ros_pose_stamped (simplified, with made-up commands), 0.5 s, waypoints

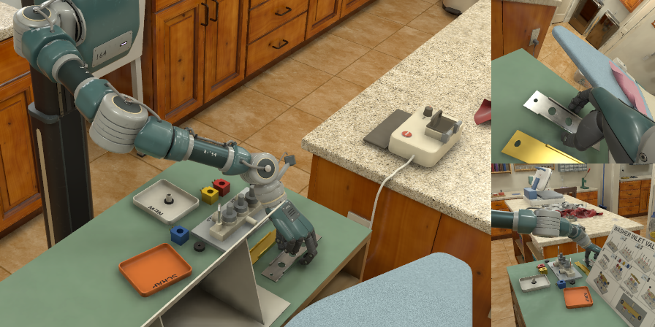R 703 -30 865, -1 1 -100, 100 -1 -1, 47, tips 15 14 124, 25 76 125, 6 76 125, -10 43 56, -22 42 51. Base. Camera 1312 -1154 2045, -45 67 -59, 81 59 5
pose: {position: {x: 0.7032, y: -0.0296, z: 0.8648}, orientation: {x: -0.709, y: -0.705, z: 0.000, w: 0.005}}
gripper: {position: 0.0466}
thumb: {thumb_x: 0.0148, thumb_y: 0.0144, thumb_z: 0.1243}
index: {index_x: 0.0246, index_y: 0.0758, index_z: 0.1253}
middle: {middle_x: 0.0064, middle_y: 0.0762, middle_z: 0.1251}
ring: {ring_x: -0.0104, ring_y: 0.0426, ring_z: 0.0556}
little: {little_x: -0.0219, little_y: 0.0416, little_z: 0.0506}
base: {forward: 0.0000, left: 0.0000, turn_left: 0.000}

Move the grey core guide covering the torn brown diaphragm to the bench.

pose: {position: {x: 0.7015, y: -0.0296, z: 0.9152}, orientation: {x: -0.709, y: -0.705, z: 0.001, w: 0.005}}
gripper: {position: 0.0453}
thumb: {thumb_x: 0.0148, thumb_y: 0.0173, thumb_z: 0.1243}
index: {index_x: 0.0241, index_y: 0.0768, index_z: 0.1253}
middle: {middle_x: 0.0064, middle_y: 0.0764, middle_z: 0.1251}
ring: {ring_x: -0.0103, ring_y: 0.0404, ring_z: 0.0633}
little: {little_x: -0.0215, little_y: 0.0399, little_z: 0.0574}
